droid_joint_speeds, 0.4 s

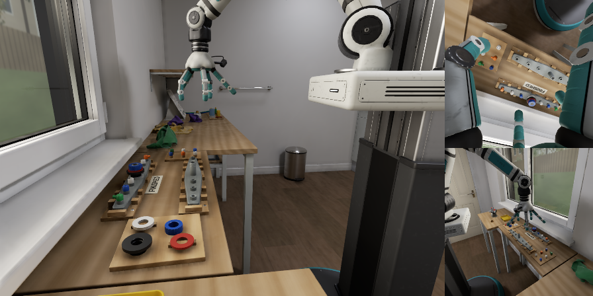R joints 17 21 109 0 50 -91, 534 -148 265, 0 0 -100, 28 96 0, 137, tips 0 -76 147, 113 -36 129, 45 62 147, -45 62 147, -113 -36 129. Torso joints 768. Base. Camera 381 732 300, 8 -96 -25, -100 -9 0

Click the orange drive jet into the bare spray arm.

[-0.07, 0.49, -0.29, 0.02, -0.21, 1.04, 0.26, 0.000, 0.026, 0.003, -0.004, 0.001, 0.004, -0.021, -0.027, 0.000, 0.020, -0.027, 0.000, 0.004, 0.001, 0.004, 0.000, 0.000, 0.000, 0.000]
